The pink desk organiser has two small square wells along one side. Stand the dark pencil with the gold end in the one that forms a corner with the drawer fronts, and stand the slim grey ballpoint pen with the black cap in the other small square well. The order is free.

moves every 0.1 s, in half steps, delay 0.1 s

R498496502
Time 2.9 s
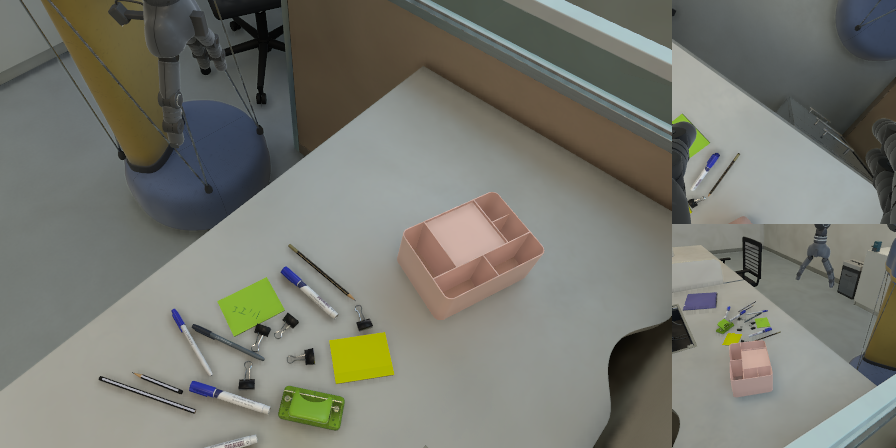C557 R442639405499600500518500598152t500408677i515590678m485590678e344525370

hold
hold
R500498504
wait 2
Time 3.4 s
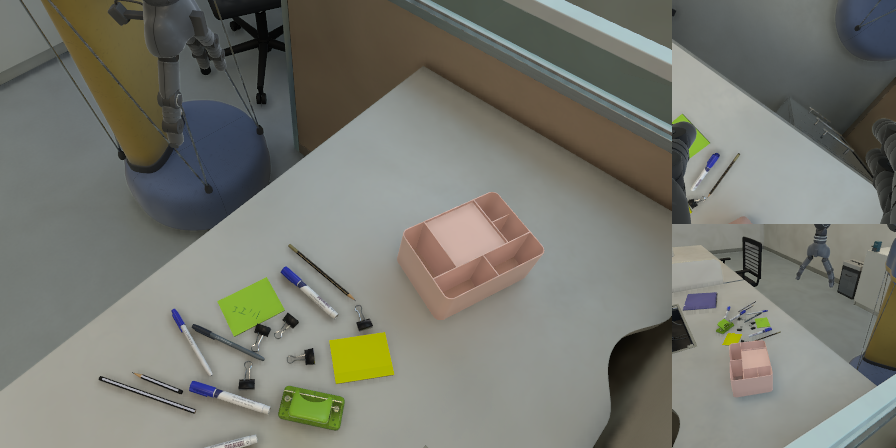C557 R442639405499600500518500598152t500408677i515590678m485590678e344525370

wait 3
Rt500501500i500499500m500499500
R500498500498500500500t500509500i500491500m500491500e500486504
R500500494496500498500t500512500i500488500m500488500e500472510
R502506480490502498500t500511499i500489499m500489499e504458512
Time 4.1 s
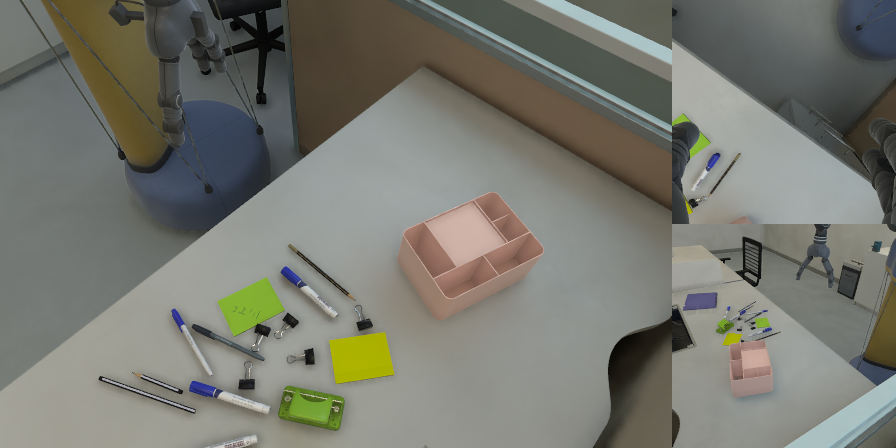C557 R442639404499600499518501598143t500416677i515582679m485582679e345523371

R504514464486504496500t500508499i500490499m500490499e512446518
R507520446480504494500t500507500i500489500m500489500e518446518
R509524434474504492500t500506500i500488500m500488500e516476506
R511532420468506490500t500506500i500488500m500488500
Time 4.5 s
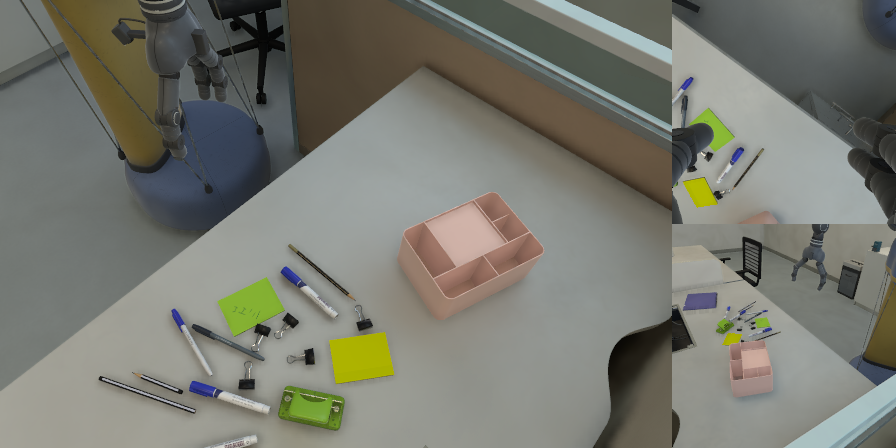C557 R443644392502599484521515597120t500426677i515568678m485568678e349514373

R513540404462508488500t500507500i500488500m500488500
R513542396460508488500t500508500i500488500m500488500
R513544396460506488500t500508500i500488500m500488500
R511546400466506488500t500509500i500488498m500488498
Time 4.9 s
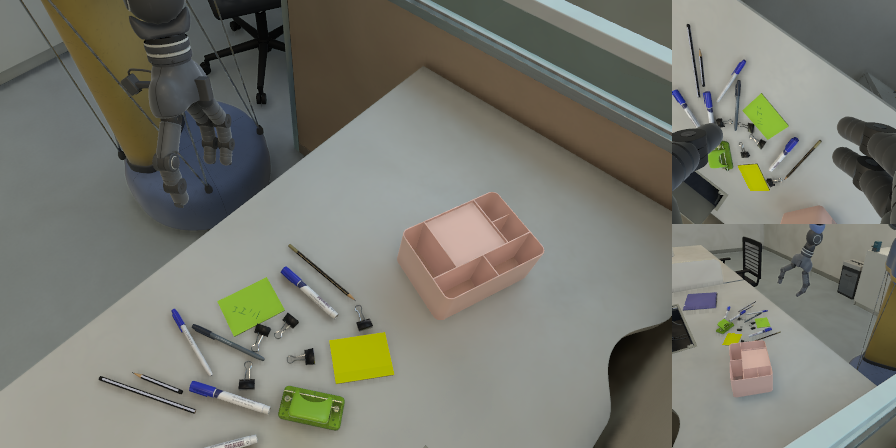C557 R447654369508590458528538588096t500435677i515554678m485554678e354521370

R509546406474508490500t500509500i500488493m500488493
R505546416490510496500t500510500i500488488m500488488
R501550422504510502500t500510500i500487485m500487485
R501552430518510504500t500510498i500489489m500489489
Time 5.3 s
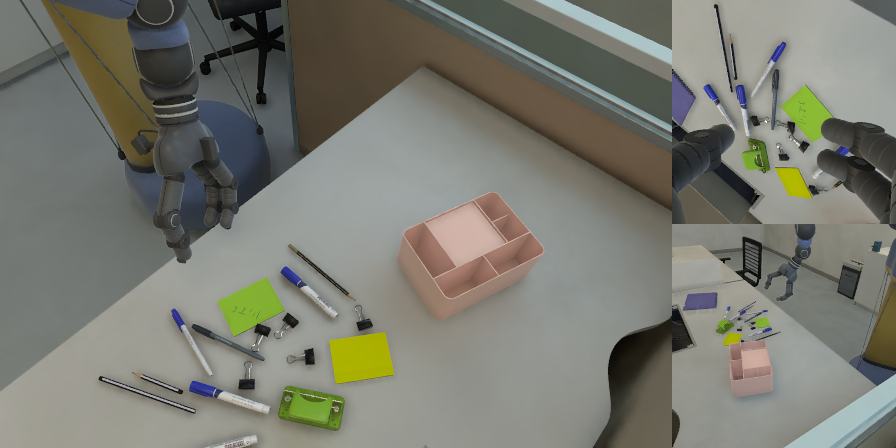C557 R448665349506587451535544583068t500447677i515537666m485537666e355530367

R497554436530512508500t500512491i500490494m500490494
R495552444534512510500t500512486i500491498m500491498
R495548450532510510500t500512484i500488499m500488499
R496538460526508508500t500510490i500494500m500494500
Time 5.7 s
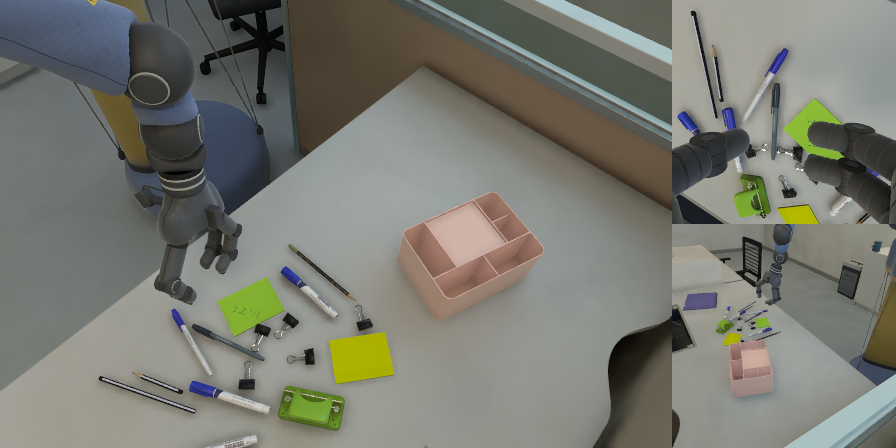C557 R447678336496596473540526588040t500463663i515525660m485525660e356541364

R498526472520506506500t500508495i500495500m500495500
R496514484512504504500t500506499i500497500m500497500
R496504492506502502500t500505500
R498500500t500505500i500499500m500499500
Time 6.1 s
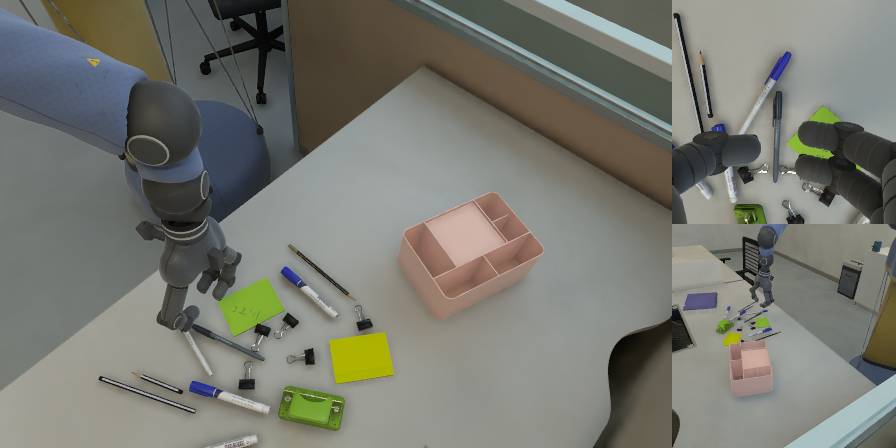C557 R446683331493599485542517589026t500471658i515519660m485519660e357549363

Rt500507500
Rt500506500
Rt500501500
Rt500502499i500497499m500497499
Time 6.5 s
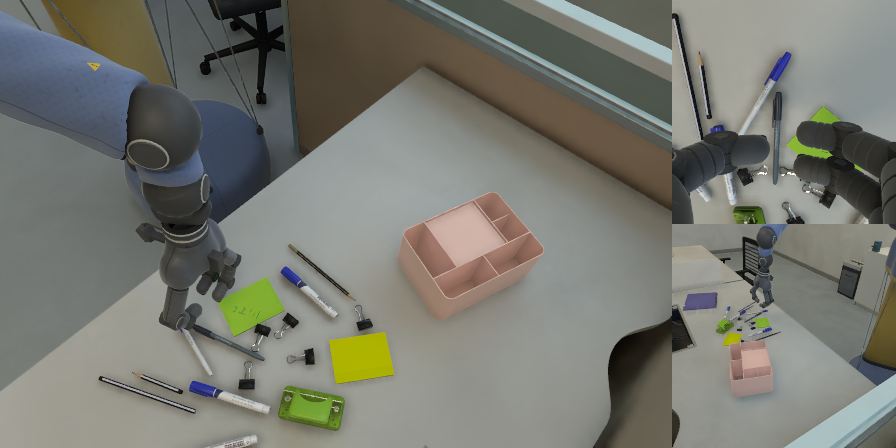C557 R446683331493599485542517589018t500478658i515518660m485518660e357550363

Rt500501500i500499500m500499500
R498494502t500504499i500498499m500498499
R498492504t500502500i500501500m500501500
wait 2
R498496502
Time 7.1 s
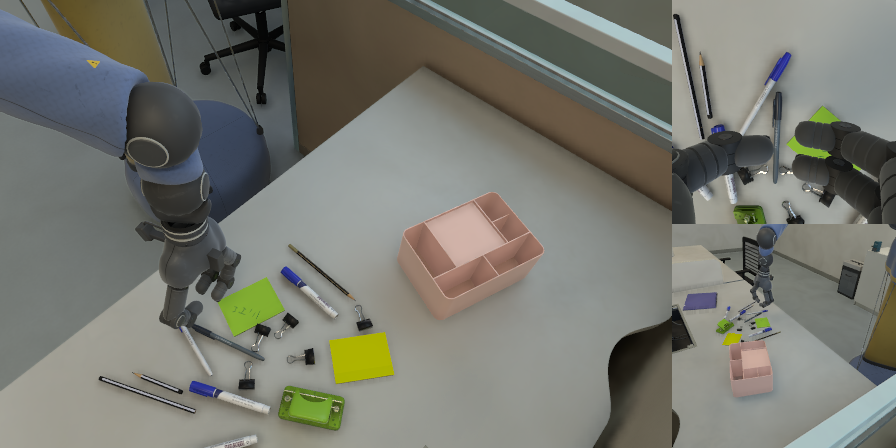C557 R446683332493599484542517589016t500480658i515518660m485518660e357549363

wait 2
R496500500
R492508498
R488524492
R484536488
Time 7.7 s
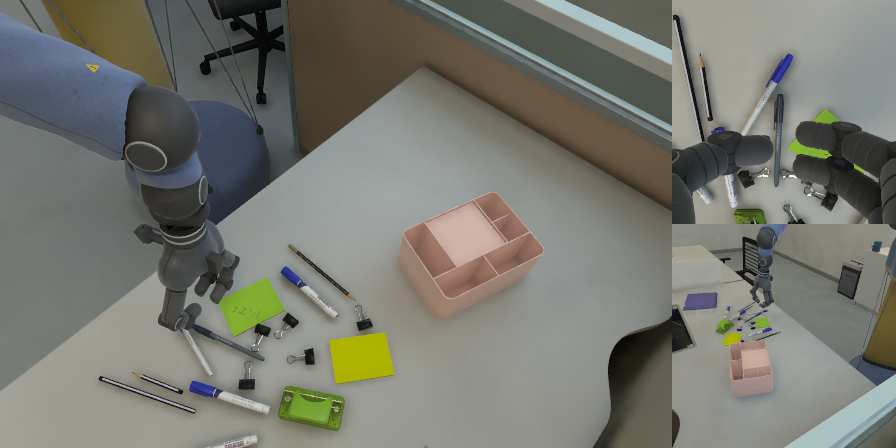C557 R445686331493599485542517589016t500480658i515518660m485518660e357550363

R482546486
R484548488
R488544494
R494532498
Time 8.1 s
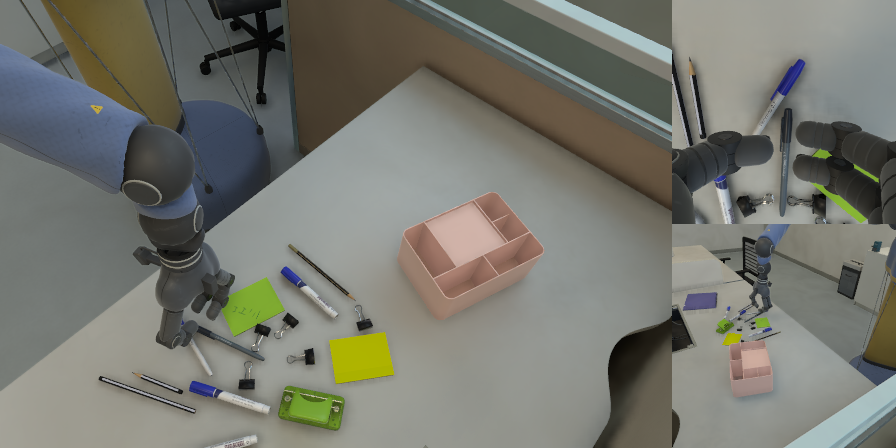C557 R442697328492599485542517589016t500480658i515518660m485518660e357555362

R496518502
R498506502
R498500502
hold
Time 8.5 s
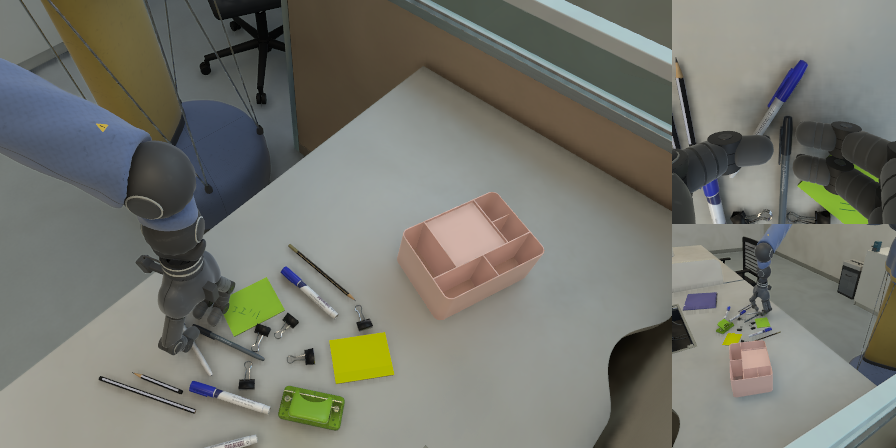C557 R441700328493599485542517589016t500480658i515518660m485518660e357557362

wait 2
R500498502
R502498502
R502502502
R500506502
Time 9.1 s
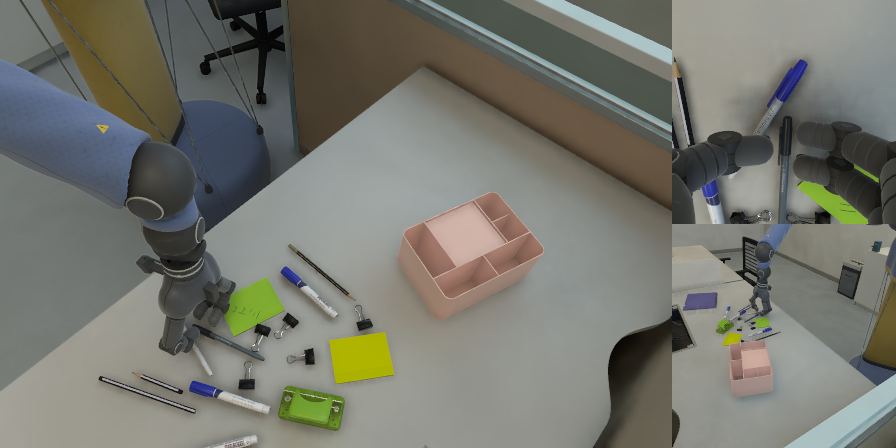C557 R442700328493599485542517589016t500480658i515518660m485518660e357558362

R498508502
R498506502
R498506502
R498506502
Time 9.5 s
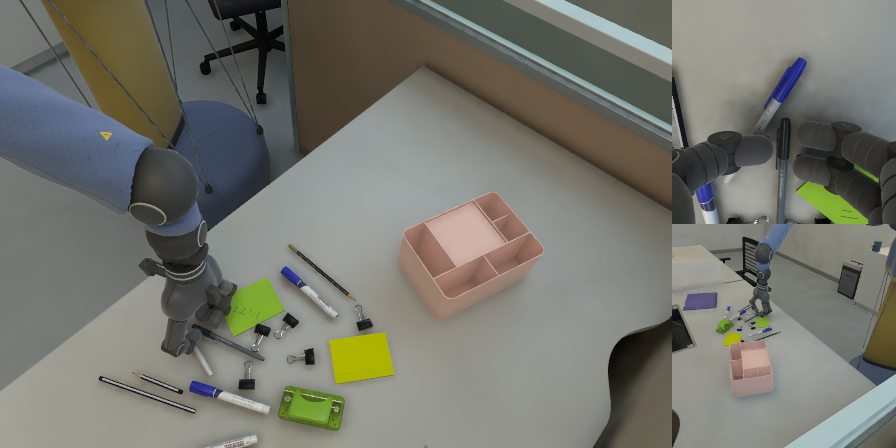C557 R442703328493599485542517589016t500480658i515518660m485518660e358561362

R498506502
R498496502
Rm500501501
hold
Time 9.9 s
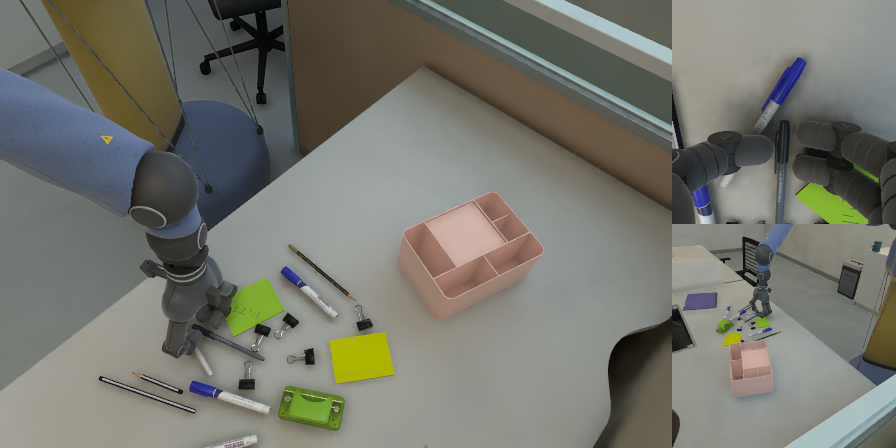C557 R442703328493599485542517589016t500480658i515518660m485518660e358561362

hold
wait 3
R500498502
Rt500504500i500496500m500496500
R498498502t500505500
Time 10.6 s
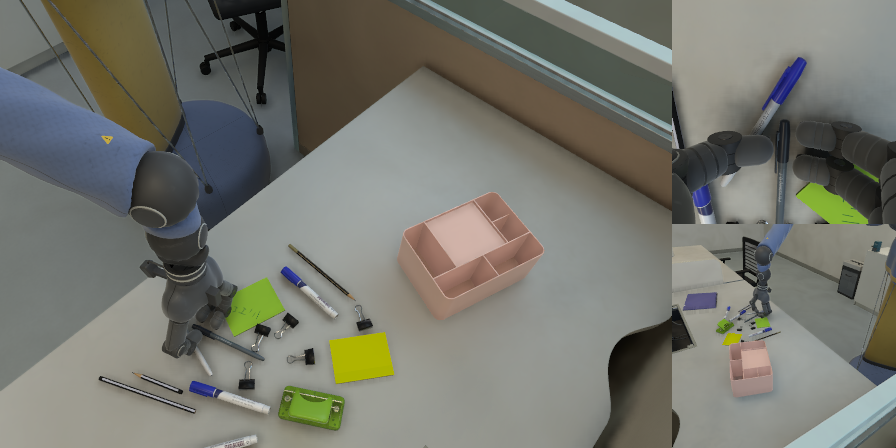C557 R442703328493599485542517589015t500481658i515518660m485518660e358561362

Ri500495500m500495500
Rt500503500i500495500m500495500
Rt500503500i500495500m500495500
Rt500503500i500495500m500495500
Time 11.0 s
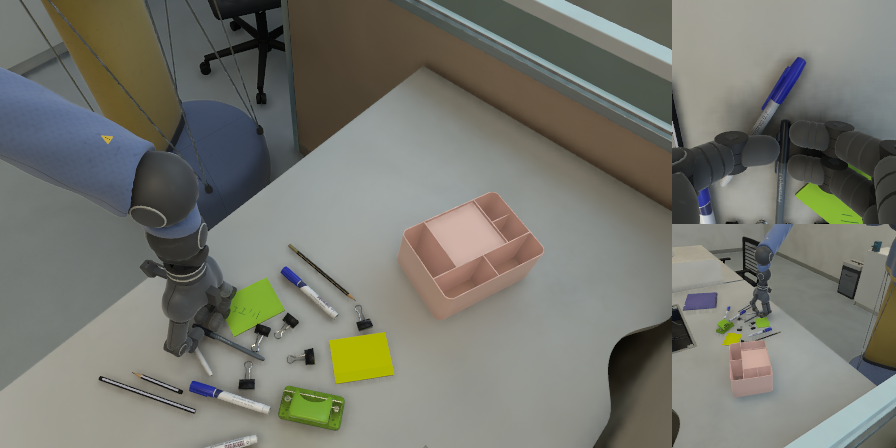C557 R442703328493599485542517589005t500485658i515512660m485513660e358561362

Rt500499500i500500499m500500499
Rt500501499i500498499m500499499
Rt500503498i500497498m500498498
Ri500497498m500497498
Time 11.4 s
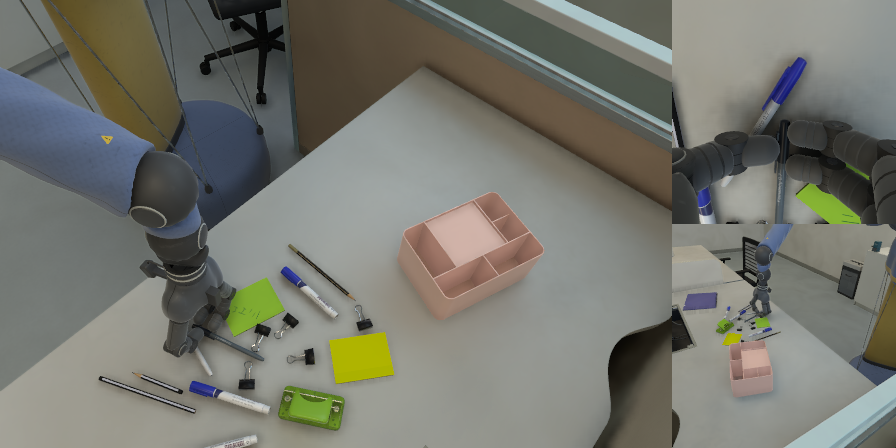C557 R442703328493599485542517589005t500485658i515512660m485512660e358561362

Rt500504498
Ri500496498m500496499
hold
Rt500504498
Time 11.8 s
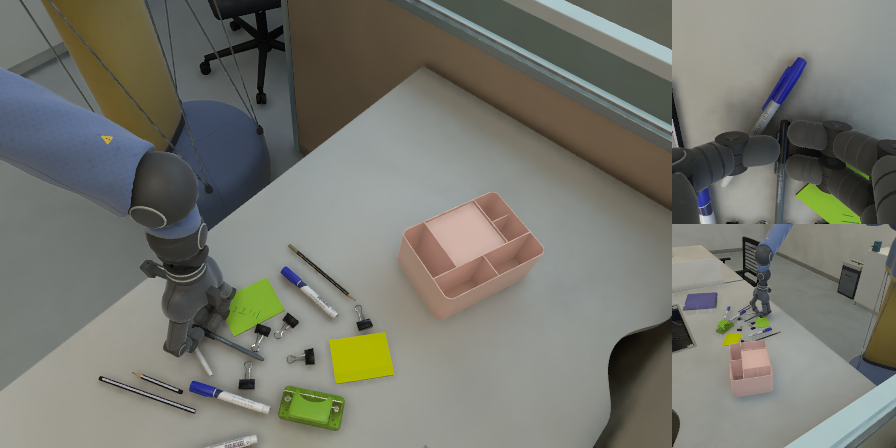C557 R442703328493599485542517589005t500485658i515512660m485512660e358561362

hold
hold
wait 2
R498494502
R500488502498498500500
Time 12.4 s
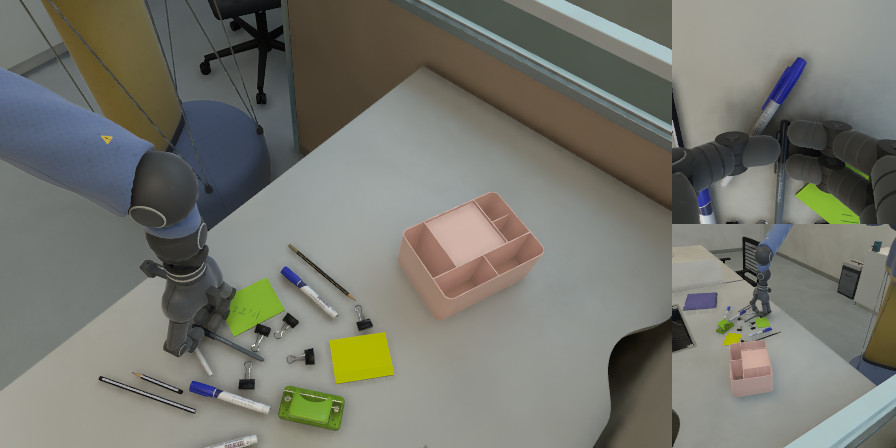C557 R442703328493599485542517589004t500485658i515512660m485512660e358561362

R504478502498496500500
R512464506496490498500
R524454510494482494500
R544444517490468492500
